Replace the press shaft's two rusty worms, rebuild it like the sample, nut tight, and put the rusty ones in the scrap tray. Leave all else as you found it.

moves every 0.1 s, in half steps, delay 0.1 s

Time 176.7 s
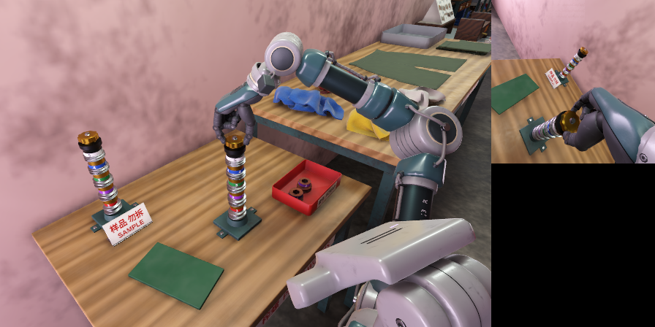C534 R490583400499600500403500522023t512518624i516570625m507544570r490540562l479540556e587570380

R503498503502540499500t506522495m500500497r500500497l500500498
R505496502502540499500
R505496502502534499500t507522495m500500497r500501497l500501498
R505496502501526502500
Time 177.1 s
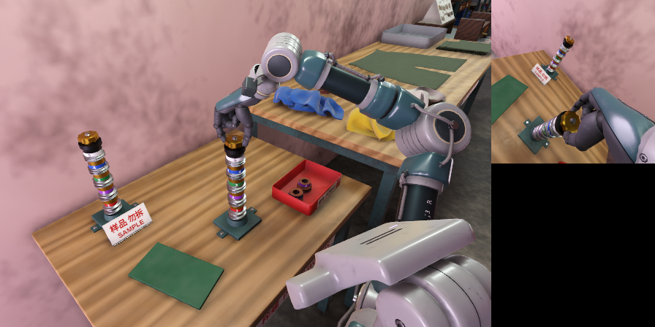C534 R490583400500600500411500546023t512519624i516570625m507544567r490540559l479540553e587567376

R505496502501518502500m500500497l500501498
R505496502500516500500t508522495m500501498r499501498
R505496502502516499500
R504496500502516499500
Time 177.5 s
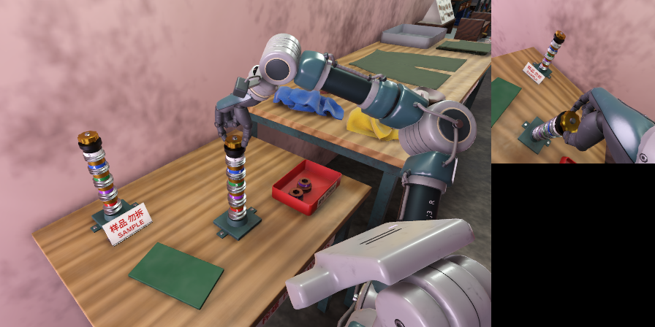C534 R490583400500600500417500556023t513519624i516570625m507544563r490541557l478541551e588565374

R506496500502516499500i502478493r500502499
R507496502500516500500
R507496502500516500500
R505496502500516500500
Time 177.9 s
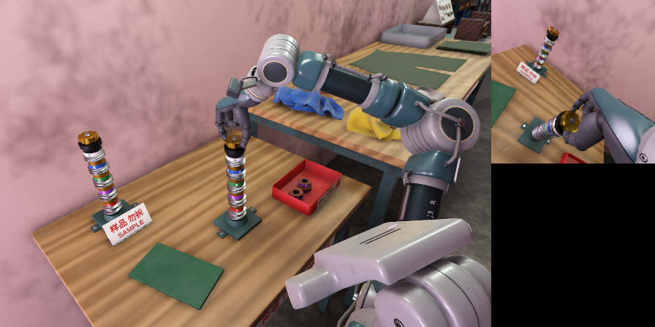C534 R490583400499600500423500563023t513519624i518570625m507545563r490543556l478541551e587563373

R504496500502516499500t508521496i500477493
R506496500502516499500
R507496502502520499500
R507496502500530500500
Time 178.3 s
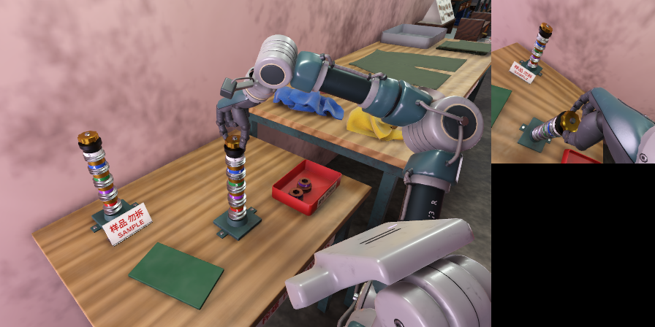C534 R490583400500600500428500570023t514520624i516571626m507545563r490543556l478541551e587561371

R507496502500538500500e484486491
R506496500500542500500e480490499
R507496502500536500500e480494503
R506496500502528499500t509521495
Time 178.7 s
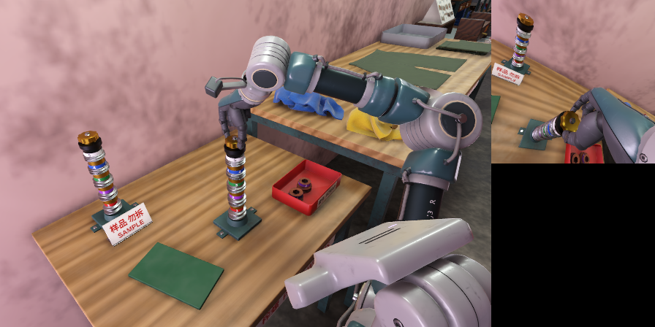C534 R490583400499600500446500584023t514519624i516571626m507545563r490543556l478541551e584559369

R508496499501520497500e487496500
R501498497500500500500e499500503
hold
hold
